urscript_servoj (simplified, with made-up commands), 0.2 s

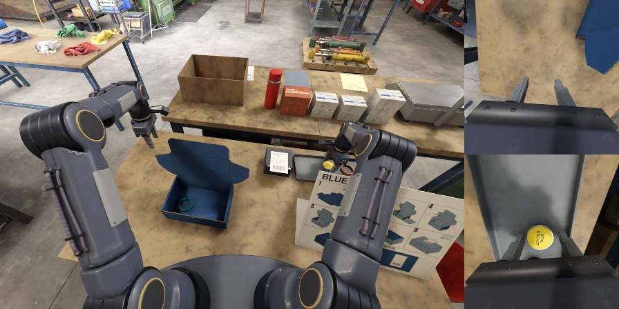R joints 21 60 -13 52 -7 60 -114, 582 -465 19, 0 1 -100, 100 0 0, 68. L joints 3 44 -10 62 -14 71 -96, 591 324 181, 0 0 -100, -100 1 0, 50. Torso joints 527. Base. Head 0 50. Camera 52 -1 737, 64 0 -77, 0 -100 0
right: servoj([0.3673, 1.0473, -0.2316, 0.9048, -0.1231, 1.0468, -1.9892])
right: rq_move(98)
left: servoj([0.0448, 0.7633, -0.1758, 1.0857, -0.2368, 1.2463, -1.6759])
left: rq_move(138)
set_torso([0.527])
set_base([0.000, 0.000, 0.0000])
set_head([-0.0018, 0.8732])

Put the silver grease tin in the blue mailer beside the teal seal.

right: servoj([0.3695, 1.0471, -0.2232, 0.9084, -0.1376, 1.0421, -1.9792])
right: rq_move(191)
set_base([0.000, 0.000, 0.0002])
